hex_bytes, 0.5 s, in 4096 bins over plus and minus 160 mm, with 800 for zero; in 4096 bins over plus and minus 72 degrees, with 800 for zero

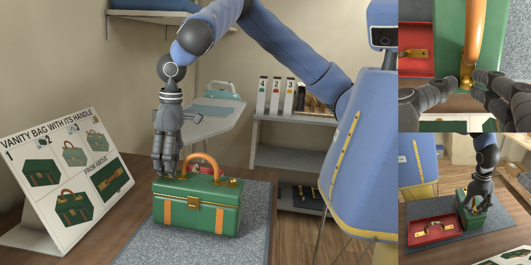R -65 334 833, 0 100 0, -27 0 -96, 19, tips 0 -22 176, 15 20 178, -15 20 178. Camera 496, 1 27 96, 100 -5 0

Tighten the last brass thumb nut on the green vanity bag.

7F28088077F880250BFFF80086C7EF8007A97EA80078C7E9
